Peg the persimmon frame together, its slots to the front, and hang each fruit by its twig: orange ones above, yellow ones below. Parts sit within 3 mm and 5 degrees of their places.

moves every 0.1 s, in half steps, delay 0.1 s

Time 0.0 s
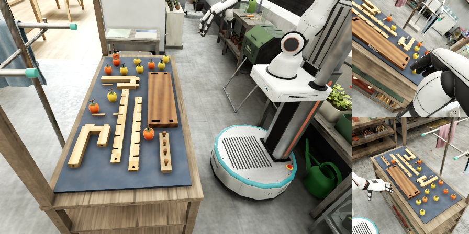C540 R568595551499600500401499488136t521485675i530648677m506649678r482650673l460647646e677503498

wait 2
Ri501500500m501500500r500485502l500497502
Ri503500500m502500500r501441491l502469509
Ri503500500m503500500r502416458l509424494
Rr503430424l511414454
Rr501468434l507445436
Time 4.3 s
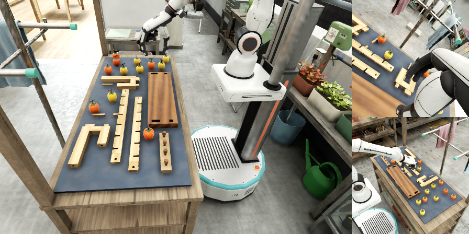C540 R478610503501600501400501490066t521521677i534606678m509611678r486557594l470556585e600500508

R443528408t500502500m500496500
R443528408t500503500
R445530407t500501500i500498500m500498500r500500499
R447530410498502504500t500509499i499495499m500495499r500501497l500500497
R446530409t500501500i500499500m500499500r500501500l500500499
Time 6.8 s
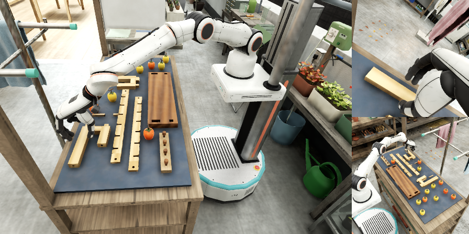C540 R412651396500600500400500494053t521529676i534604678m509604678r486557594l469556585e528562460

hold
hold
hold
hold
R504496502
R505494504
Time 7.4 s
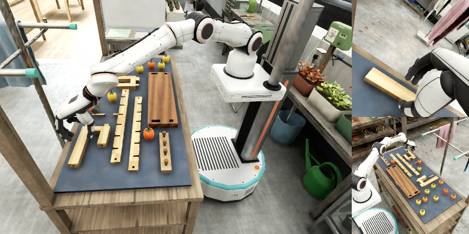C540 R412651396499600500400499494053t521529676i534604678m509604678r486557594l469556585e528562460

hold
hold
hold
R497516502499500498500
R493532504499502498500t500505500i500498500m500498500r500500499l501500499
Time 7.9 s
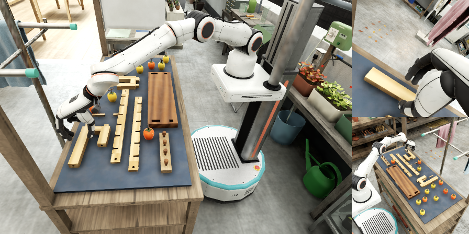C540 R412650396499600500400499494053t521529676i534604678m509604678r486557594l469556585e528563460

R494544506t500502500m500499500l501500500
R499540503t500505500i500498500m500497500l501500499
R503532501t500499500m501500500l500500501
R503520501l500500501
R501508502m500501500l500500501
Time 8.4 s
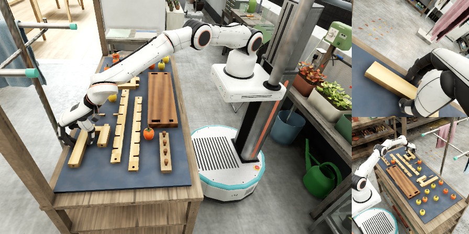C540 R411661396500600500400500495047t521532676i533602678m509601678r486557593l470556585e526569459

hold
R504508502t500498500i500501500l500500499
hold
Rt500501500i500499500m500498500
Rt500503500i500497500m500496500r500500501
hold
Ri500496500m500495500
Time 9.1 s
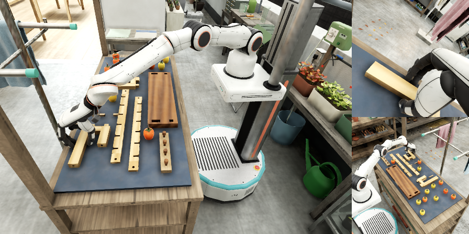C540 R411661396500600499400500495046t521532676i533600678m509599678r486557594l469556584e526570459

Rt500504500i500496500m500496500
Rm500496500
Ri500495500m500495500
Rt501505500i500495500m500496500
Ri500495500m500496500
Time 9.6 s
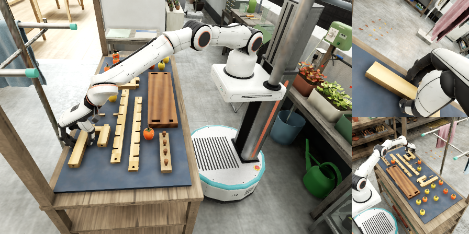C540 R411661396500600499400500495040t521533677i533597678m509592678r486557594l469556584e526570459

Rt501506500i500494500m500495500
Rt501507500i500493500m500499500
Ri500493500m500501500
Rt500502500i500492499
Rt500501499i500490499
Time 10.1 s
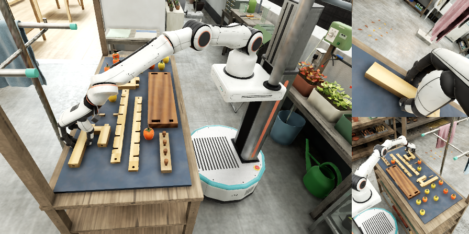C540 R410661396499600499400499495035t521535677i534592679m509591678r486557594l469556584e526570459

Ri500490499
Rt501514497i499493498m500495498r500501498l501500499
Rt502527494i498490496m500490496r500500496l501501496
Rt503535490i497485494m499486495r500500496
Rm499487495r500500496l501501496
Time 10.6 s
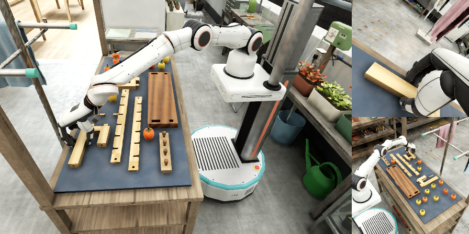C540 R411661396499600499400499495030t521538677i534589679m509590677r486557591l470556581e526569459

Ri497483494r500500496l501501497
R505506504r500500496l501501497
R505486504m500486495r500501496l500501497
R507464505497500499500t504531491r500501496l500500497
R515440510488500500500r500501496l500501497
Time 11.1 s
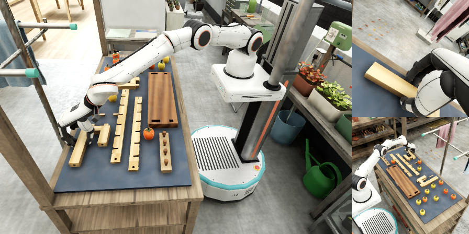C540 R411658396500600499400500495030t520538677i534589678m509590678r486558585l470558576e527567460

R524428518480500497500
R536432528470500496500m499486494r499501497l500501497
R543440531466498496500
R543448531467500498500
R538456527470500496500r500502499l500501499
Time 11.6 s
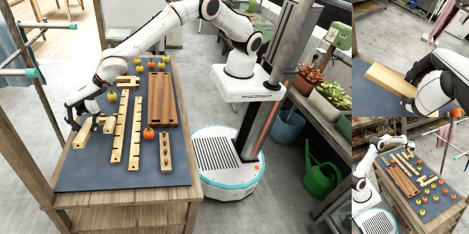C540 R420642401500596473400499495030t521538677i534589678m509590678r486558580l469559573e534539472

R534466524475500496500
R528474521479500496500
R526482517482500496500t505532490r499502499
R522484515485500497500
R521486516487500498500
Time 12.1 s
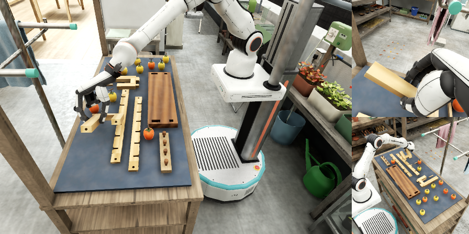C540 R428635405502589455400500495030t521538677i534589678m509589678r486561579l469560572e539529479

R521488516489500497500
R522492515489498497500
R522492515487498498500
R523492517486500499500
R526492517486500499500
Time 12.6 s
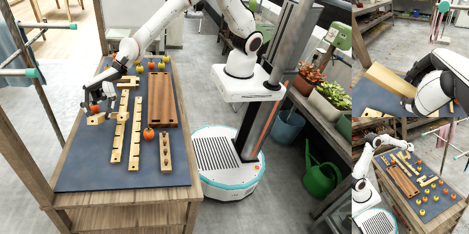C540 R433633408503583445400500494029t521538677i534589678m509589678r485561579l469560572e542524484

R531492519483500498500
R541494523480500497500
R547492526476498498500
R555490533469498497500
R565488537463500496500
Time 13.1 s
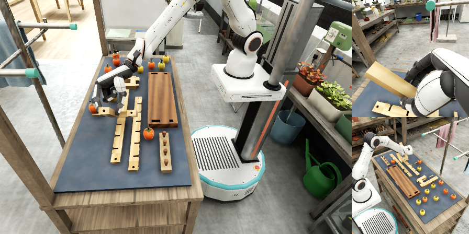C540 R444630413504570429400500494029t521538677i534589678m509589678r485561579l469560572e546519490

R568488539461500497500
R569488537461498497500
R569488537460496495500
R570488534460496495500
R570490534459496496500
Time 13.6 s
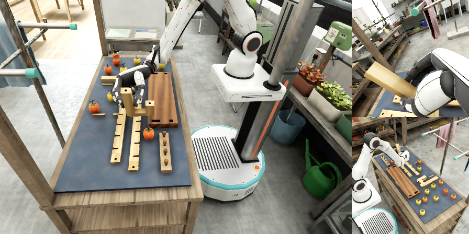C540 R462626422505541409400500495029t521538677i534589678m509589678r485561579l469560572e546517497

R573490535459496496500
R572490533459496496500
R568490531461496497500
R558498525466496496500
R545508518473496497500
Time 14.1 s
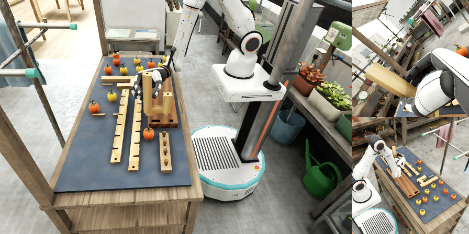C540 R479622431505509401400499495029t521538677i534589678m509589678r485561579l469560572e538523501

R530522513480496497500
R517530506
R508522502495496498500
R504506500
Rt506532490i497484495m499485493
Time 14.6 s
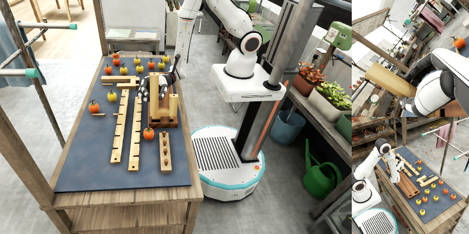C540 R483627433506500400400499494029t521538677i534589678m509589678r485561579l469560572e531531501

hold
hold
hold
hold
R502498499
hold
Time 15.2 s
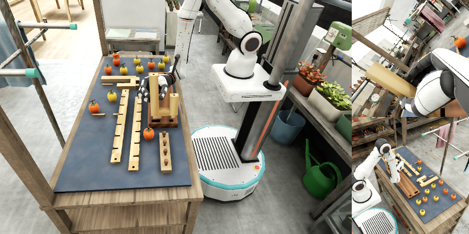C540 R483627432507500400400500493029t522538677i534589678m509589677r485561579l469560572e531531501

hold
hold
R499502503498500501500
R495508503498500504500
R495514503t504532490i498484495m499486494
R499516503
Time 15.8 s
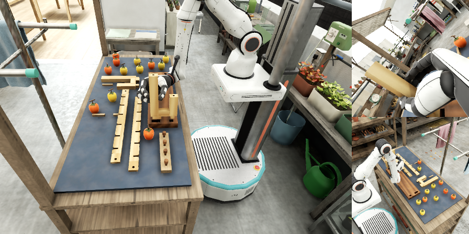C540 R483628432507499400400498493029t522538677i534589678m509589677r485561579l469560572e528534501

R504512502
R504508502
R503508501
R503508501
R503512501
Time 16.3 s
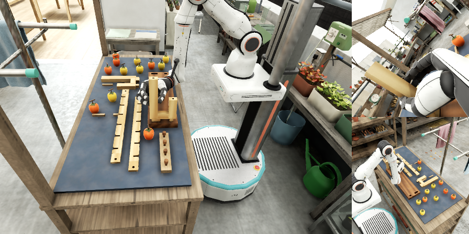C540 R483632433507499400400498493029t522538677i534589678m509589677r485561579l469560572e526537500

R501514502
R501518502
R503520501
R503512501
hold
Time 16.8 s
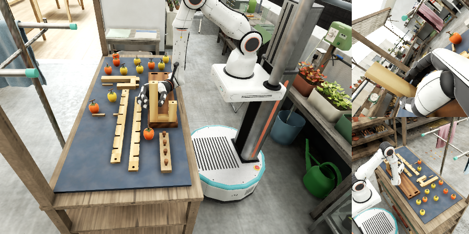C540 R482637433507498400400498493029t523538677i534589679m509589677r485561579l469560572e523542500

Rt502532490
hold
Rt502524494i498488497m499489496
Rt501508499i499496499m500496499
Rt500499500i500501500m500501500
Rt500499500i500501500
Rt500499500i500502500m500502500
Rt500498500i500502500m500502500
Rt500495499i500507499m500506499r500499502l500499502
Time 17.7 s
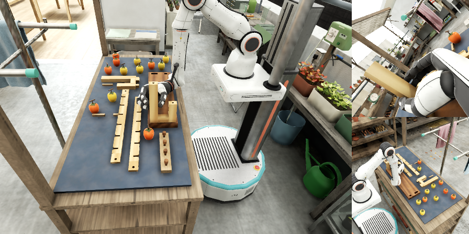C540 R483637433507499400400498493035t523535677i535592679m509592678r485561579l469560572e523542500

Rt499491499i499513499m500511500l501496504
Rt499494500m500511501r500497508l500498504
Rt499498500i499506500r500498505l501498507
Ri500501500r500498509
Rr500499507l501500503
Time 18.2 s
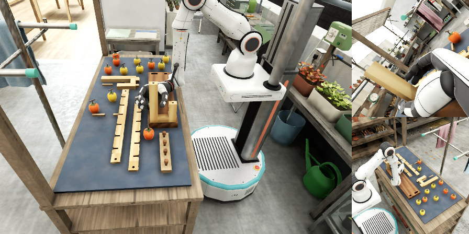C540 R483637432507499400400498493054t522528676i534604678m509604678r486558587l469556580e523542500

R501498506r500499506l501500502
R499496523l501500502
R496494546l500500502
R487492570505504497500l500500502
R472490585509508492500
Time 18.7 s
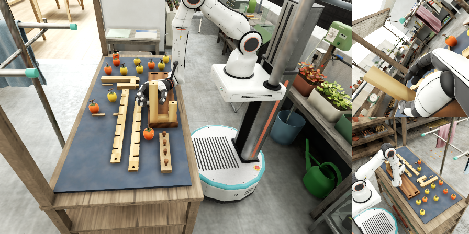C540 R481636442505500400400499495054t521529676i534604678m509604678r486557593l469556583e524540508

R455490587515514487500
R443494583522518483500l501499501
R438494581524520482500
R436492582523522480500
R434492583525522479500
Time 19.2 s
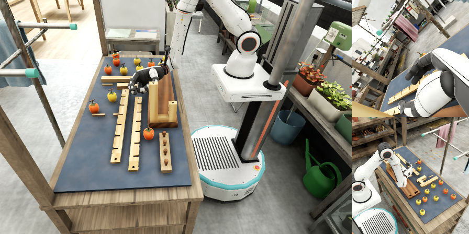C540 R464636465491518402402515512054t521529676i534604678m509604678r486557594l470555584e535527519

R438492581526522481500
R436492582526522481500
R435492580526522481500
R432492582526524481500
R434492579526522481500
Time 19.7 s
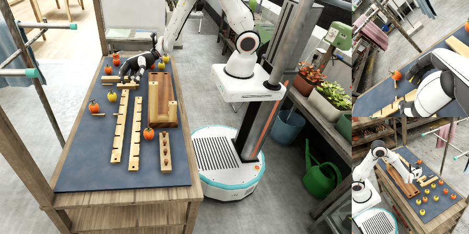C540 R446636488478541411411528535054t521529676i534604678m509604678r486557594l470555584e545518521

R435492576526522481500
R433492577528522480500
R442494568526522481500
R451494555523520484500
R463494540520518486500
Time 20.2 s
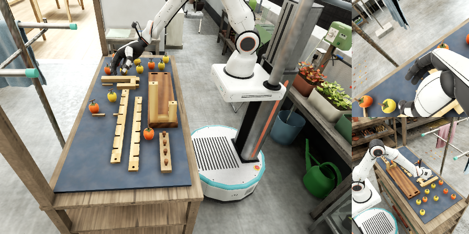C540 R429636508472563427425534557054t521529676i534604678m509604678r486557594l470555584e547517521

R472496527518516487500
R479498516516512491500
R485500511514510492500
R490502506511508491500
R490498503510508494500
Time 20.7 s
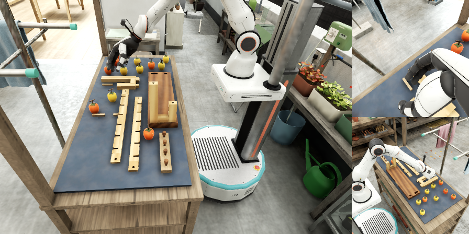C540 R424637514472574439436533569054t521529676i534604678m509604678r486557594l470555584e546517518

R495500503509508495500
R495500503509506495500
R495502503509506492500
R494502506508508491500
R492502507511510491500
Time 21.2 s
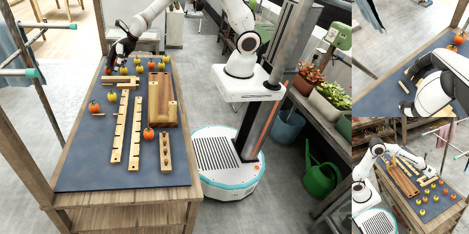C540 R422638516473580447443531576054t521529676i534604678m509604678r486557594l470555584e544518516

R493504508513512490500
R490506510517516486500
R485508513521518481500
R481506515523520480500
R481508515523522480500
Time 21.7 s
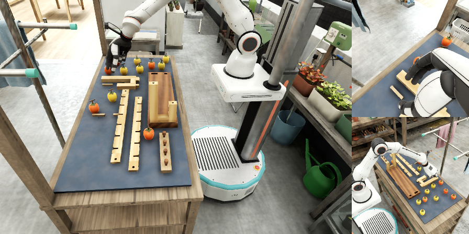C540 R418640521478591465460524588054t521529676i534604678m509604678r486557594l470555584e538523511

R481510515525522479500
R481512515525522479500
R481512515525520479500
R481512515523520480500
R484514512520518482500
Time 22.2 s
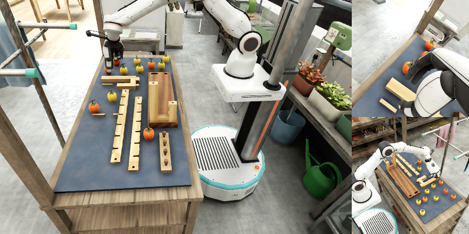C540 R413643526492599489483509598054t521529676i534604678m509604678r486557594l470555584e525539505

R487518510517514486500
R494526506511510491500
R498534501506504494500
R503524501
hold
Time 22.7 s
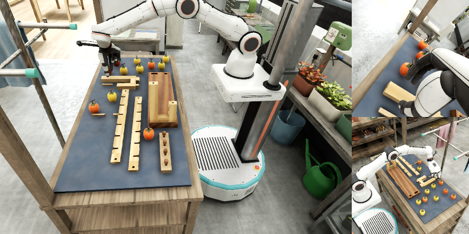C540 R411650528499600499491501600054t521529676i534604678m509604678r486557594l470555584e517552503

R503498501
hold
hold
hold
R506514499m499499500
R512532498503502501500t500505500i500497500m499497499r500500499l500500499
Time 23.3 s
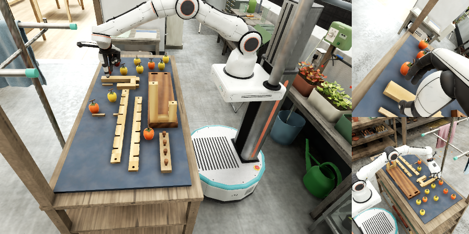C540 R411651528499600499491501600054t521529676i534604678m509604678r486557594l470555584e517552503

R511542499t500502500i500498500m500498500r500501500l500500501
R504540500t500505499i500497499m500497499l501500500
R503530501t500499500i499500500m500501500r500500501l501500501
R503520501i500501500m500501500
R503508501
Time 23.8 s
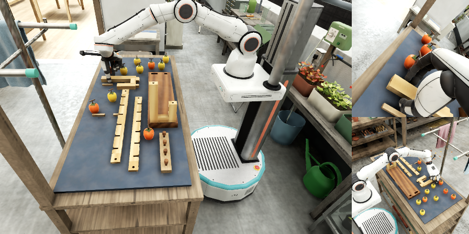C540 R412661528499600500492500600049t521532676i533602678m509602678r486557594l470555585e516556502

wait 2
Rt500501500i500498500m500498500
Rt500504500i500496500m500495500
Ri500496500
Ri500496500m500495500
Rt500504500i500496500m500495500
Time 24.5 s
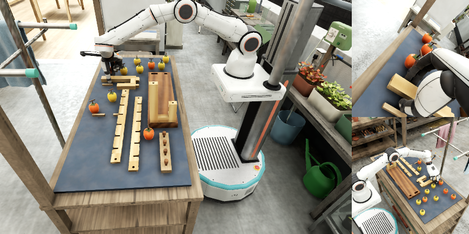C540 R412661528499600500492500600044t521533676i534599678m509598678r486557594l470555585e516556502

Rt500504500i500496500
Rt500505500i500496500m500495500
Rt500506500i500496500m500495500
Rt500506500i500496500m500495500
Rt500507500i500496500m500501500
